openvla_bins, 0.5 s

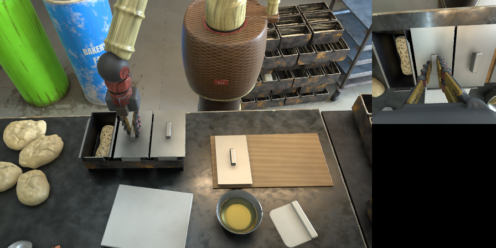R -177 17 1030, 5 60 80, 100 -2 -4, 15. Camera 946, -4 -60 -80

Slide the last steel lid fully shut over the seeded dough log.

128 128 128 129 128 128 59
